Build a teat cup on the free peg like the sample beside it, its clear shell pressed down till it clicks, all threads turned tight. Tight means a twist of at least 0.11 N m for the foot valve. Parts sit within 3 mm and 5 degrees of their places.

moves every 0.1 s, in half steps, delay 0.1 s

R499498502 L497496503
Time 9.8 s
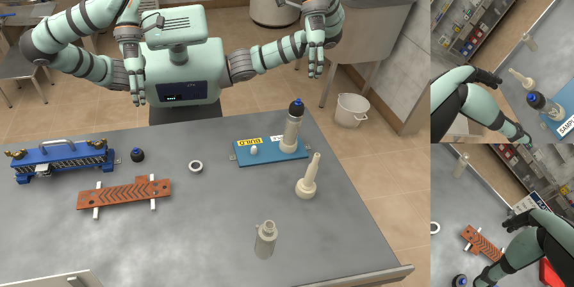C546 R451614409500600500510500401081t513490603i518589604m503590605e380600440 L556607425500600500489500599081t513510603i518411604m503410605e587617486

R497490505 L497490505
R496474507498500499500e497472518 L497474509498500501500e499480502
R497456509e494448529 L497456511498500499500e499460511
R498444513e499438530 L496442514498500499500e498446513
R497446509e503442522 L497444509e494446508
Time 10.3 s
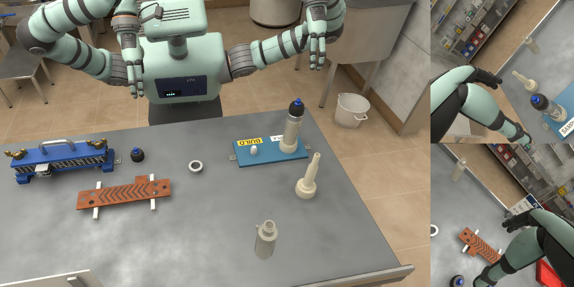C546 R451607410500600499511499401081t513490603i518589604m503590605e380594444 L556600426500600499489501599081t513510603i518411604m503410605e587613487

R498452501e501448518 L498450501e496448507
R498458494500500500500e503450516 L499458496e497450509
R498460494e502452514 L499460496e497452509
R498462499e502454512 L498460499e499454509
R498460501e502454512 L498458501e498454507
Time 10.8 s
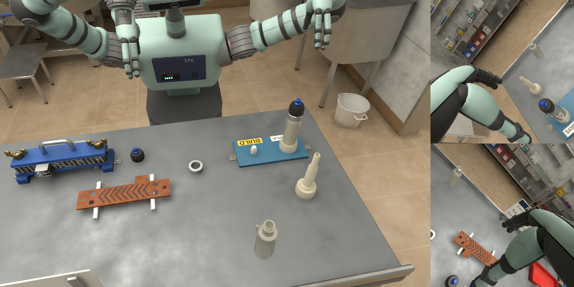C546 R451595410500600499511499401081t513490603i518589604m503590605e380578450 L556588426500600499489501599081t513510603i518411604m503410605e585598490

R498466499500500500500e503456510 L498464499500500500500e497456505
R499478496e500462506 L499478496502500499500e500464506
R498494494502500499500e500482500 L498494494
hold
hold
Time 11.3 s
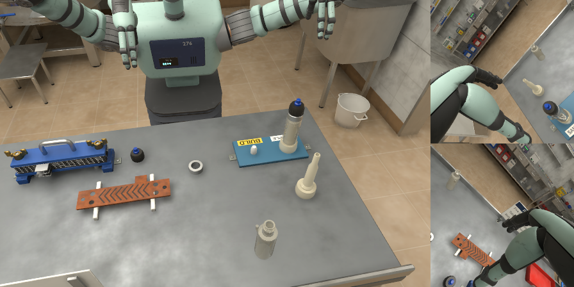C546 R451590409500600501510501401081t513490603i518589604m503590605e380568453 L556583425500600500489500599081t513510603i518411604m503410605e585588493

R498494501
hold
L497496503t500498501i500502501m500503500
L499510490500498500500t500492501i500508501m500508500
L499526471500494500500t500489501i500511501m500512500
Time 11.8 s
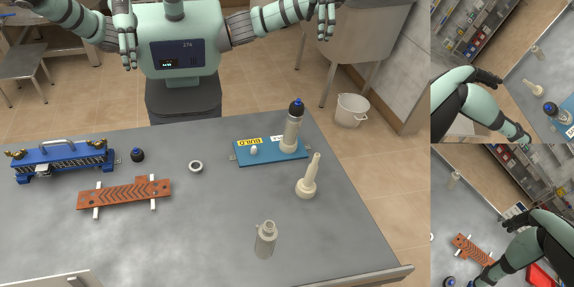C546 R451589409500600500510500401081t513490603i518589604m503590605e380568453 L556584423500600500489500599081t513508604i518414605m503414605e585589492

L500542452500492500500t500488500i500512500m500512500
L501554441500490500500t500488500i500511500m500512500
L501560435498488501500t500497500i500501500m500501500
L501562435498488501500t500489500i500507500m500505500
L501562435500488500500t500497500i500503500
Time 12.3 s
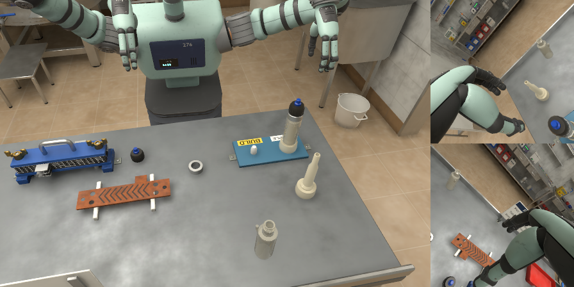C546 R451590409500600500510500401081t513490603i518589604m503590605e380568453 L557600406499600500479499598055t513494605i518427606m503426605e585593485

L500562433498488499500t500492500i500504500m500504500
L500564433498488499500t500501500
L500566433498490501500m500501500
L500566433498490501500
L502566437498490499500
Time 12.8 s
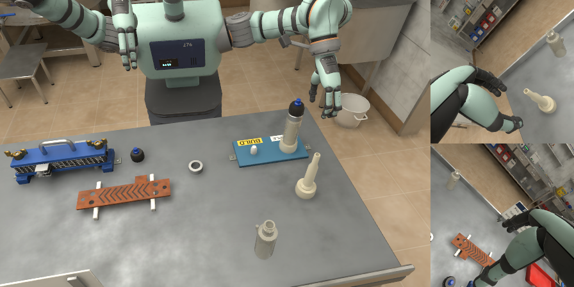C546 R451589409500600500510500401081t513490603i518589604m503590605e380568453 L558619387499600500469499595048t513490605i518431606m504430605e582599473

L502564445499490498500
L501558454500490500500
L499544471498490501500
L498530486498490499500
L497512497
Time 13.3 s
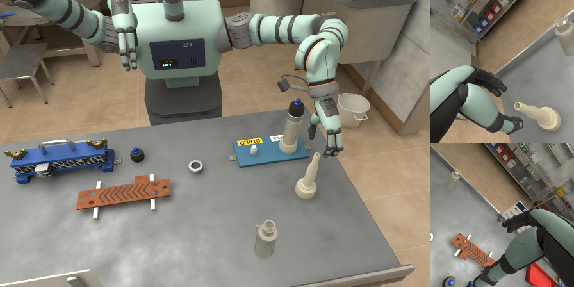C546 R451590409500600500510500401081t513490603i518589604m503590605e380568453 L559633376500600500461499592048t513491605i518431606m504430605e579604466

hold
L499496502
hold
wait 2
L497494503
L495492506
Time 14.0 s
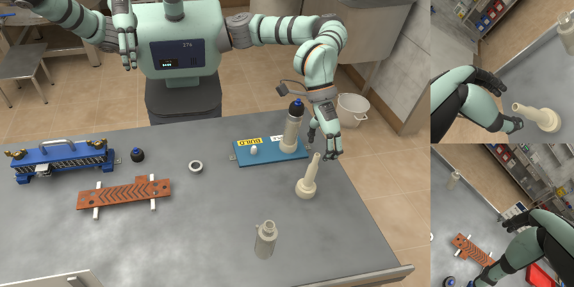C546 R451589409500600500510500401081t513490603i518589604m503590605e380568453 L559634376500600500459500591048t513491605i518431606m504430605e579605465

hold
hold
hold
L500520500t500496500i500503500m500504500
L501546498t500495500i500504500m500505500
L502562499i500505500m500505500
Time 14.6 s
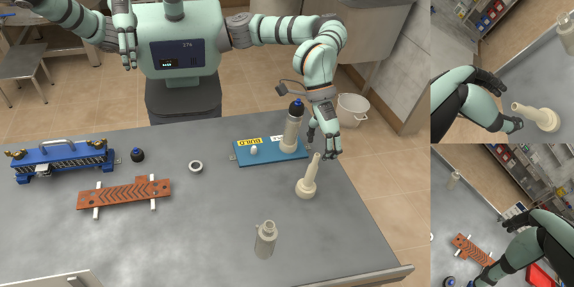C546 R451589409500600500510500401081t513490603i518589604m503590605e380568453 L558636376500600500459500591047t513490605i518431606m504431605e579605465

L500566500t500496500i500505500m500505500
L499556502t500496500i500506500m500505500
L499538502t500496500i500506500m500505500
L499518502t500496500i500506500m500505500
Lt500496500i500506500m500505500
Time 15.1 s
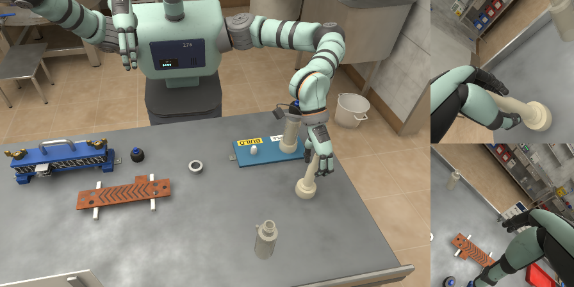C546 R451589409500600500510500401081t513490603i518589604m503590605e380568453 L559652375500600500459500591032t513484605i518439606m504439605e581612465

L497496503t500495500i500506500m500505500
Lt500495500i500506500m500505500
Lt500495500i500506500m500505500
Lt499500500i500502500m500505500
Li500501499m500506500
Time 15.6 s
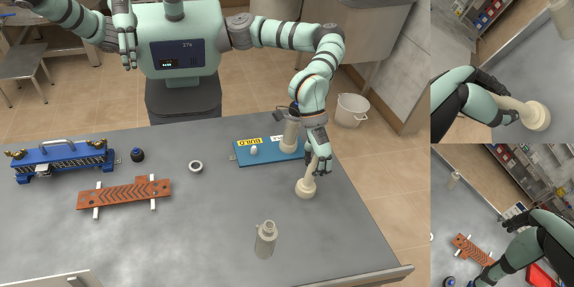C546 R451589409500600500510500401081t513490603i518589604m503590605e380568453 L559653375500600500459500591020t513479605i518446606m504446606e581612465

Lt500493498i500506498m500501499
Lt501484496i500511497m500502498
Lt502481495i499511497m500502498
Lt502483495m500504498
L499494502i499511496m500505498
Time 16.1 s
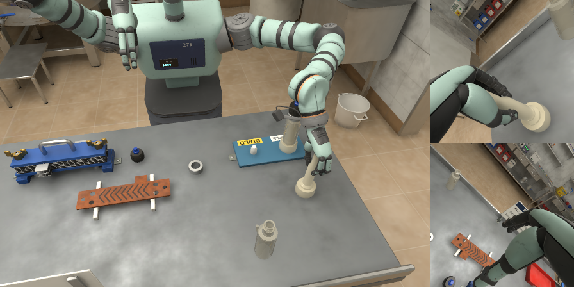C546 R451589409500600500510500401081t513490603i518589604m503590605e380568453 L559653375500600500459500591017t512477604i518449606m504448605e581612465

L499478502t502485496
L495460506
L482450518
L470446532t503484495i499512495
L465452538500498500500t503482494i499513495m500505498
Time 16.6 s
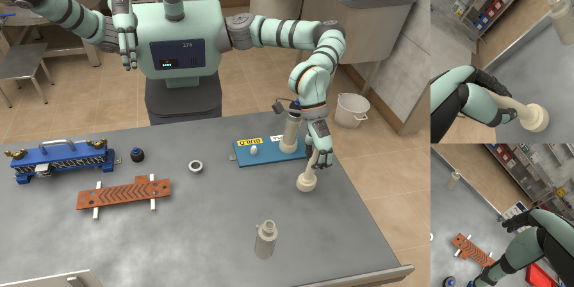C546 R451589409500600500510500401081t513490603i518589604m503590605e380568453 L557646377500600500460500591014t512476604i518449606m503449605e581609466

L464462538t504481493i499514494m500506497
L470474532i499514495
L478484523
L488490514
hold
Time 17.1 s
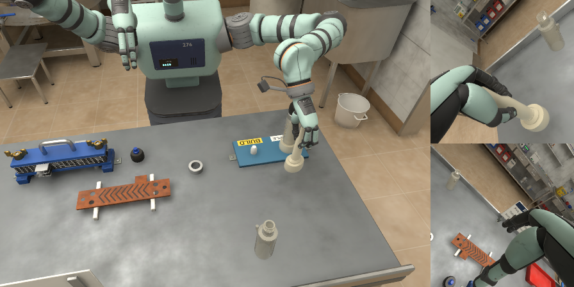C546 R451589409500600500510500401081t513490603i518589604m503590605e380568453 L549638385500600499459501591012t513474604i519450605m503450604e582604469

hold
hold
L497474503
L494450506i498515494m501504499
L486430515498500501500
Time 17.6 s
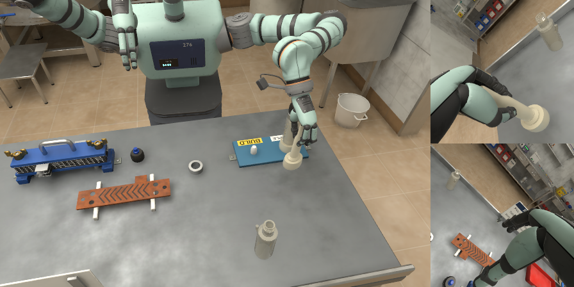C546 R451589409500600500510500401081t513490603i518589604m503590605e380568453 L549636386500600500459500591011t513474604i519450606m503450604e581603469

L475420528496500501500e490464507
L458430546
L443450561498500501500
L437476569498500501500
L436502570498502501500
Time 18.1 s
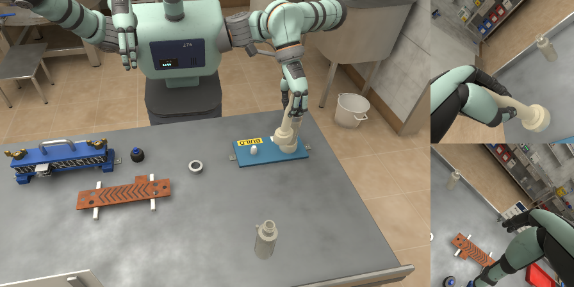C546 R451589409500600500510500401081t513490603i518589604m503590605e380568453 L540619395499600497459502591012t513474604i518450606m504450605e580595472

L441536562498502501500
L454562549499500502500
L471574534499500502500
L483574520499500502500
L492558509
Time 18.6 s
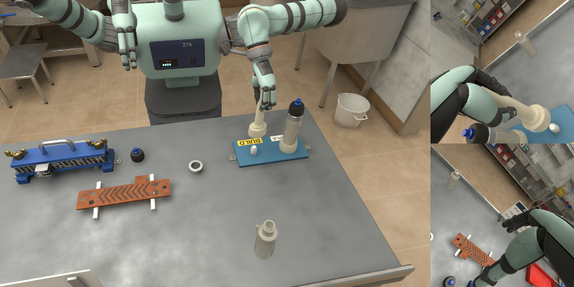C546 R451589409500600500510500401081t513490603i518589604m503590605e380568453 L527630410499600494459505591012t513474604i518450606m504450605e581594474

L497538505
L497518503
hold
L499496502
hold
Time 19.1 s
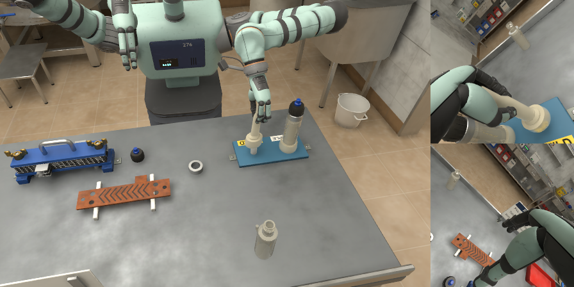C546 R451589409500600500510500401081t513490603i518589604m503590605e380568453 L526640410498600494459504591012t513474604i518450606m504450605e582598473

L499500502
L499510502497500497500
L499522502496500493500t504483495
L499528502
L499528502
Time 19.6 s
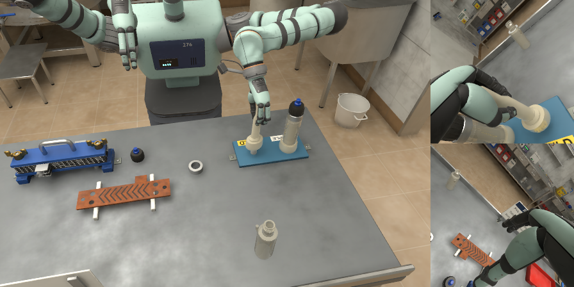C546 R451589409500600500510500401081t513490603i518589604m503590605e380568453 L526643411500600493459507591012t513474604i518450605m504450605e582599472

L501526502
L501520502
L499510502
hold
hold
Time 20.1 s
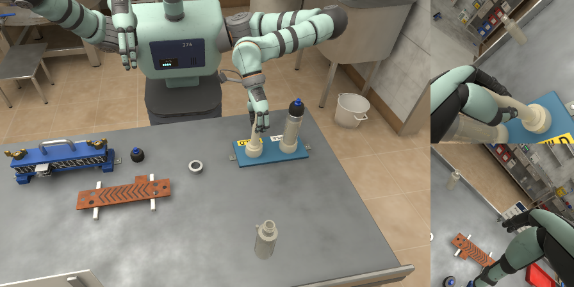C546 R451589409500600500510500401081t513490603i518589604m503590605e380568453 L526650411501600493459507591013t514475605i518450606m504450605e582602471

Rt500502501i500498501m500497500 L499498502500498500500t502486495i499512495m500503498
Rt500508501i500492501m500492500 L499498502500496500500t500495499i500505499m500502500
Ri500491501m500498500 Lt500499500i500501500m500501500
Rt500507502i500495501m500497500 Lt500501500i500500499m500499500
Rt500501500i500500499m500498500 L499494502500502500500i499499499m500499499
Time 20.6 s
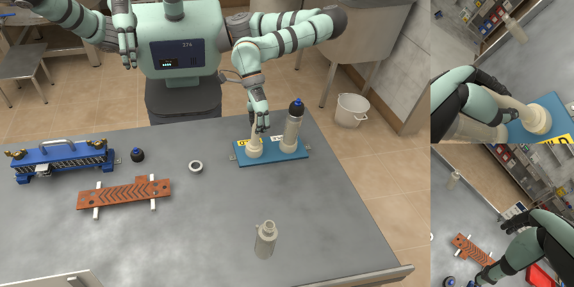C546 R451589409500600500510500401073t513497605i518581606m503585605e380568453 L526650410501600493458507590018t513478605i518447606m503448606e582601471

R501500502t500504500i500497500m500495500 L499484502500504500500t500501499i499499499m500498499
R513518502t500502499m500495500 L499464502t500504500i499494500m501494500
R530538503t500502499m500495500 L499446502t500510499i500487499m501487500
R547560504t500504500i500496500m500498500 L499432502t500513499i500485499m500485500
R557574503t500514501i500490500m500495500 L501422498500498500500t499508500i500490500m500490500
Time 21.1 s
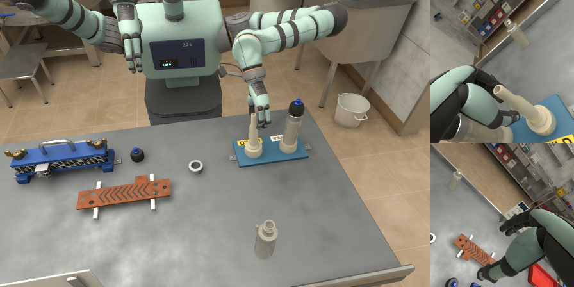C546 R455594409500600500510500401066t513500605i518578606m503579605e382569451 L526643411501600493459507591029t513482605i517441606m504441605e582599472

R564582504t499500500i500501500m500499500 L510434484502488499500i500496500
R566584503t500497500i500503500 L517456468504480501500
R565584501t500493499 L531488443504478501500
R563584502 L541514423504478501500
R564584504 L545528415502480501500
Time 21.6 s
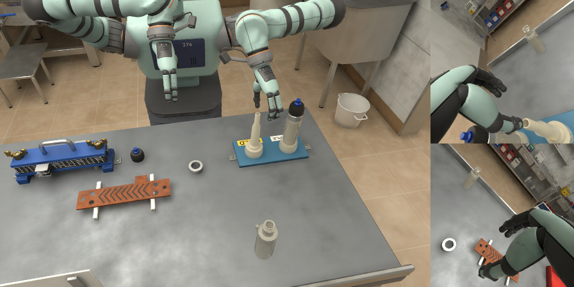C546 R472617409500600500510500401062t513502605i518577606m504577605e395575441 L530630403501600496448504586046t512491604i517431605m504432605e578594470

R564584504 L544534418502484499500
R564584504 L542534425502484499500
R564584504 L538530432500484500500
R562584504 L529522450499488498500
R559584503 L517516468499492498500
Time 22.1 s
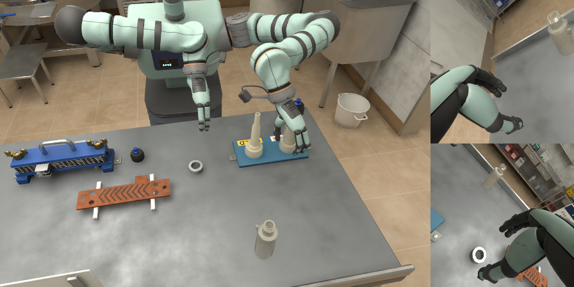C546 R491641409499600500510501401064t513501604i518577606m504577605e414585433 L542639381500600500435500576046t512491605i517431605m504432605e572601459

R553582503e560562484 L506508486
R543576504e548562487 L499500498
R526560503
R511540501
R502518501
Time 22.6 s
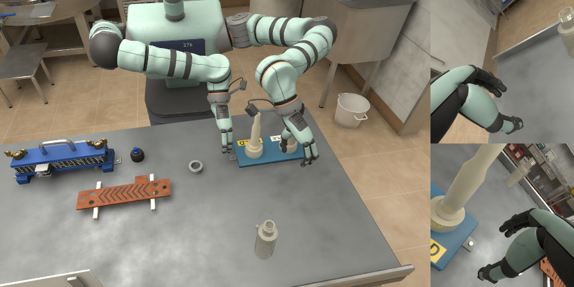C546 R504663410500600501510501401064t513501604i518577606m504577605e429599430 L545641376500600500432500573046t512491605i517431605m504432605e570603456

hold
hold
hold
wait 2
R496494501
R495494504
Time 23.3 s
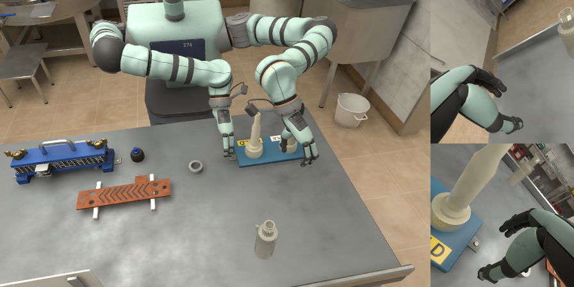C546 R505666410500600500510500401064t513501604i518577606m504577605e430601430 L545641376500600500432500573046t512491605i517431605m504432605e571603457

hold
hold
R498496501
B500500499
B503498490
B508496473
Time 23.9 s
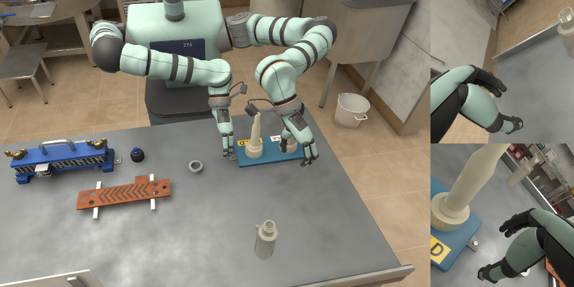C546 R505666410500600500510500401064t513501604i518577606m504577605e430600430 L545641376500600500432500573046t512491605i517431605m504432605e570603456

B512493458
L492500494 B514492452
B513493457
B509495471
hold
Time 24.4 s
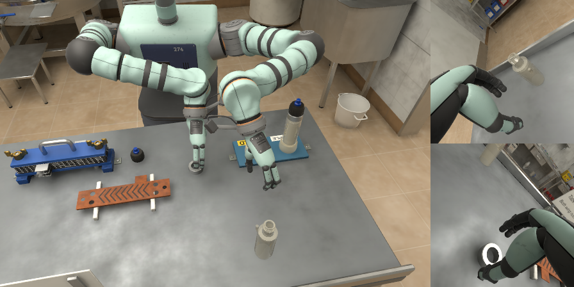C546 R482666397501600501495501400064t513501604i518577606m504577605e411600429 L516642357501600500444500583046t512491605i517431605m504432605e554603433

hold
hold
hold
hold
hold
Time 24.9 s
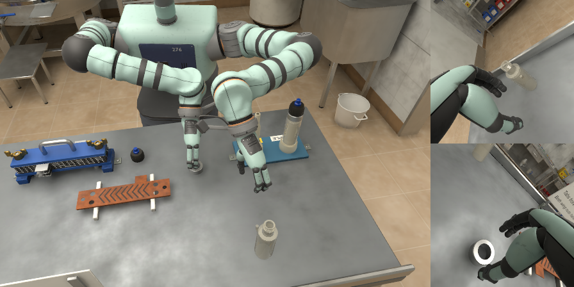C546 R482666398500600500494500400064t513501604i518577606m504577605e411600429 L516641358500600500445500583046t512491605i517431605m504432605e554603432

hold
hold
R499496504 L509490483500494500500
L519486452500488500500
L523484426500482500500
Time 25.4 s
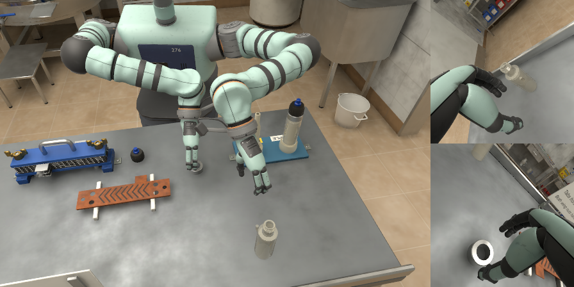C546 R482666397500600500494500400064t513501604i518577606m504577605e411600429 L518640354500600500442500582046t512491605i517431605m504432605e551603430

L530486413498476501500
L529492422498470499500
L524500441498468499500
L513506467498474499500
L505508490498482499500
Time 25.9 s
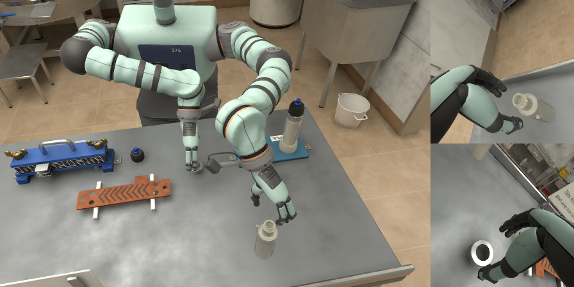C546 R481666397500600500494500400064t513501604i518577606m504577605e411600429 L525640334499600501424499565046t512490605i517431605m504432605e527608420

L501504502
hold
hold
hold
hold
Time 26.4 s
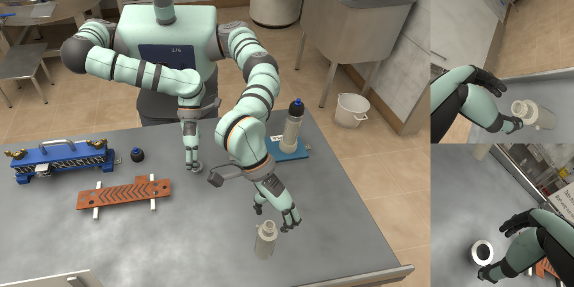C546 R481666397500600500494500400064t513501604i518577606m504577605e411600429 L526641333500600500420500560046t512490605i517431605m504432605e525608420

hold
hold
L497498509
hold
L498496507
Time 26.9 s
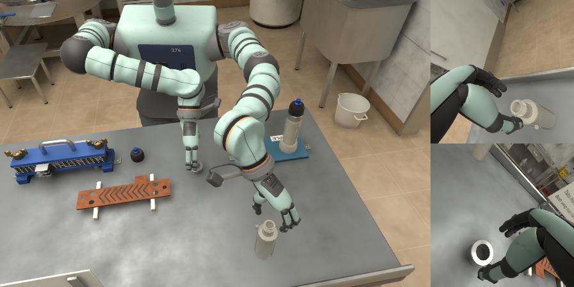C546 R481666397500600500494500400064t513501604i518577606m504577605e411600429 L525641333500600500420500561046t512490605i517431605m504432605e526608420

hold
hold
R501520502t500506500i500496500m500495500 L497522503t500494500i500505500m500505500
R505544503 L496546501499498498500
R502546501t500506500m500495500 L498548501t500494500i500505500m500505500
R501536502t500505500i500496500m500495500 L499538502500500500500t500495500i500505500m500505500
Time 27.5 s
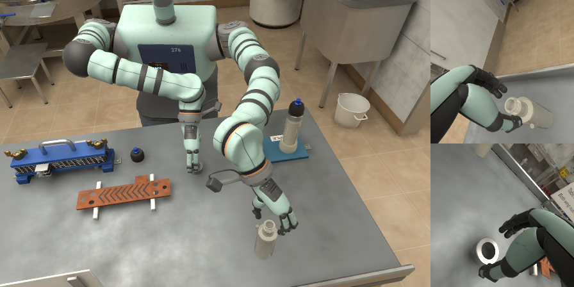C546 R482671397500600500494500400057t513505604i518574606m504574605e412603428 L525646333500600500420500560039t513487605i517435605m504435605e527611420

R499518502t500505500i500496500m500495500 L498518507t500496500i500504500m500505500
R497502505t500505500i500496500m500495500 Lt500496500i500504500m500505500
Rt500505500i500496500m500495500 Lt500496500i500504500m500505500
Rt500504500i500496500m500495500 Lt500496500i500504500m500505500
R498498501t500504500i500495500m500495500 Lt500495500i500504500m500505500
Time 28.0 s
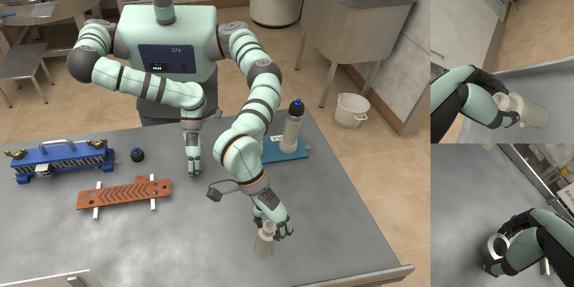C546 R482676397500600500494500400044t513511604i518569606m504567605e413606428 L525652333500600500420500560027t513481605i517441605m504442605e528613419

Rt500499500i500495500m500501500 Lt500495500i500504500m500505500
Ri500495500m500501500 Lt500500499i500504500m499500500
Rt500504500i500497500m500498500 Lt500496499i500501500m500501500
Rt501513499i500493499m500494499 Lt501488496i500505498m500503498
Rt501521496i500489497m500492498 L499494504t502481495i500509497m500506498
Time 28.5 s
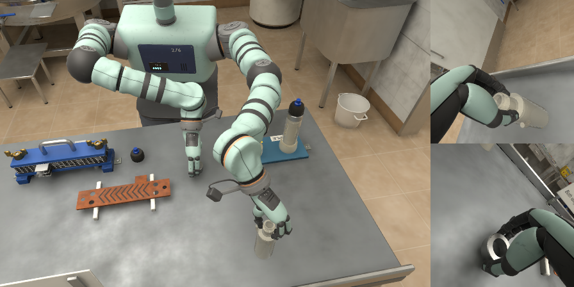C546 R482676397500600500494500400041t513511605i518564606m504565606e413607428 L525652333500600500420500560021t513479604i517444605m503445605e528613419

Rt501516497i500492498m500495498 L499478504500502500500t501485496i500508497m500505498
R499492502m500495499 L497460509500506500500
R496472501t501514498i499492499 L498450528500512500500t501488497
R491450497 L500444548500516500500
R476432482 L502450560500516500500t501486496i499509498m501506498e571468533
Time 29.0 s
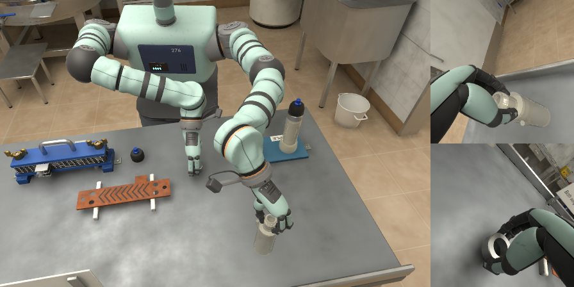C546 R482674397500600500494500400038t513514604i518564605m503565605e413605428 L525646334501600500423500564018t513476604i518445605m503446605e532610421

R460422466i500490498 L502464560500512500500t501484495i499510497e560472532
R449420455t501517497i500489498m500493498 L500476548500508500500t501482494i499511497m500507497
R443424450t501519496i500488498 L498484534502506499500t501481494i500512496
R440426447t501520496i499488498m500492498 L497488518
R440428447 L498494507501500502500t501484495i500510497m501506498
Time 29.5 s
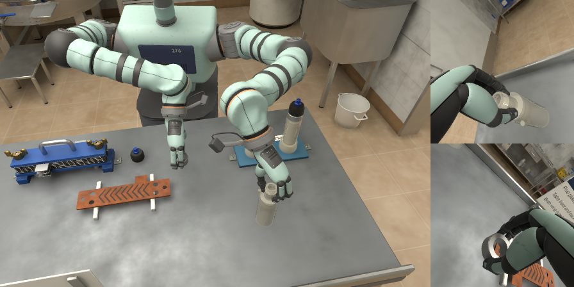C546 R471655387500600500494500400038t513514604i518564605m503564605e401595430 L526637347501600499430501572018t513476604i517445605m503446605e548603429

R441430449m501493498 Lt500488496i499508498m501505498
R441430449
R444432452
R449440457
R461454468
